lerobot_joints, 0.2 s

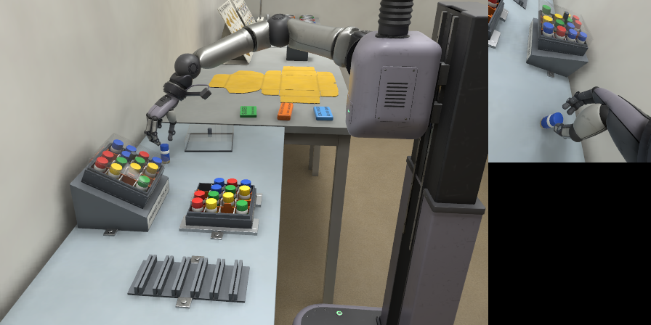R joints 99 42 68 85 -77 -39 -8, 590 -90 70, 0 0 -100, 71 71 0, 27, tips 12 20 105, 20 59 106, 5 59 105, -9 34 55. Torso joints 719. Base. Camera 264 992 533, 9 -90 -43, -100 -10 0
{"j1.pos": 99.1, "j2.pos": 42.2, "j3.pos": 68.4, "j4.pos": 84.6, "j5.pos": -76.8, "j6.pos": -38.6, "j7.pos": -7.8, "grip.pos": 33, "thumb_x.pos": 12.1, "thumb_y.pos": 19.8, "thumb_z.pos": 104.6, "index_x.pos": 20.2, "index_y.pos": 59.1, "index_z.pos": 105.6, "middle_x.pos": 5.3, "middle_y.pos": 58.7, "middle_z.pos": 105.1, "ring_x.pos": -8.7, "ring_y.pos": 34.1, "ring_z.pos": 55.3, "t1.pos": 718.7, "forward.pos": 0.0, "left.pos": 0.0, "turn_left.pos": 0.0}

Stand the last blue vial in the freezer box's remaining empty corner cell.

{"j1.pos": 98.0, "j2.pos": 41.9, "j3.pos": 67.8, "j4.pos": 84.3, "j5.pos": -77.2, "j6.pos": -37.3, "j7.pos": -7.7, "grip.pos": 33, "thumb_x.pos": 12.3, "thumb_y.pos": 19.5, "thumb_z.pos": 104.7, "index_x.pos": 20.2, "index_y.pos": 59.1, "index_z.pos": 105.5, "middle_x.pos": 5.3, "middle_y.pos": 58.1, "middle_z.pos": 105.0, "ring_x.pos": -8.7, "ring_y.pos": 34.1, "ring_z.pos": 55.4, "t1.pos": 718.7, "forward.pos": 0.0, "left.pos": 0.0, "turn_left.pos": 0.0}
